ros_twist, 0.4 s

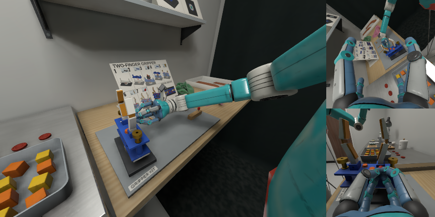R 446 -210 979, 12 99 1, 70 -8 -71, 0, tips 0 -6 123, 8 0 124, 0 6 124, -8 0 124. L 419 92 1265, 1 -89 -46, -100 -1 0, 126, tips 0 73 123, 73 0 123, 0 -73 123, -73 0 123. Base. Head -42 28. Camera 144 -61 1184, 66 -59 -47, -67 -74 0

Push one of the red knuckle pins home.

right_twist: {linear: {x: 0.000, y: 0.005, z: 0.001}, angular: {x: 0.00, y: 0.00, z: 0.00}}
right_gripper: {position: 0.000}
right_thumb: {thumb_x: 0.000, thumb_y: 0.000, thumb_z: 0.000}
right_index: {index_x: 0.002, index_y: 0.000, index_z: 0.001}
right_middle: {middle_x: 0.000, middle_y: 0.000, middle_z: 0.000}
right_ring: {ring_x: 0.000, ring_y: 0.000, ring_z: 0.000}
left_twist: {linear: {x: 0.000, y: 0.000, z: 0.000}, angular: {x: 0.00, y: 0.00, z: 0.00}}
left_gripper: {position: 0.126}
left_thumb: {thumb_x: 0.000, thumb_y: 0.000, thumb_z: 0.000}
left_index: {index_x: 0.000, index_y: 0.000, index_z: 0.000}
left_middle: {middle_x: 0.000, middle_y: 0.000, middle_z: 0.000}
left_ring: {ring_x: 0.000, ring_y: 0.000, ring_z: 0.000}
cmd_vel: {linear: {x: 0.000, y: 0.000}, angular: {z: 0.000}}
head: {pan: 0.00, tilt: 0.00}
